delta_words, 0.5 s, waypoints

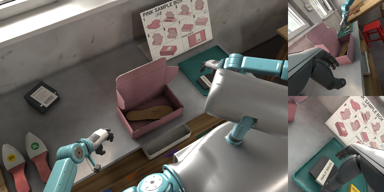R 336 1097 874, 0 100 0, -55 1 83, 94, tips 15 -8 124, 21 101 125, 4 101 125. L -152 996 444, 15 98 12, -41 17 -90, 40, tips 15 -19 124, 21 -75 125, 4 -75 125. Base. Camera 1931, 0 82 57, 100 0 0

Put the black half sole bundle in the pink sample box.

R down 35 tipaway 0 close 1t500500500m500500500 L right 0 close 1t500500500i500500500m500500500 B500500500
